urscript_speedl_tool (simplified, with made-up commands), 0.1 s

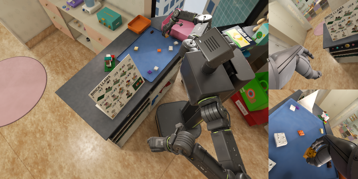R 241 1070 1097, 1 100 0, -91 1 -41, 26, tips 13 19 104, 20 58 105, 6 58 105, -8 34 49, -18 33 44. L 60 796 100, 0 100 0, 99 0 -11, 30, tips 13 -10 104, 12 -69 105, 5 -37 63, -8 -34 55, -17 -32 50. Base. Camera 1157, -5 89 45, 100 6 0

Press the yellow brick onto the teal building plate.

right: speedl(in_tool([0.010, 0.271, -0.030, 0.04, 0.00, 0.09]), a=5)
right: rq_move(219)
right: set_thumb([0.000, 0.000, 0.000])
right: set_index([0.000, 0.000, 0.000])
right: set_middle([0.000, 0.000, 0.000])
right: set_ring([0.000, 0.000, 0.000])
right: set_little([0.000, 0.000, 0.000])
left: speedl(in_tool([0.000, 0.000, 0.000, 0.00, 0.00, 0.00]), a=5)
left: rq_move(159)
left: set_thumb([0.000, 0.000, 0.000])
left: set_index([0.000, 0.000, 0.000])
left: set_middle([0.000, 0.000, 0.000])
left: set_ring([0.000, 0.000, 0.000])
left: set_little([0.000, 0.000, 0.000])
set_base([0.000, 0.000, 0.00])
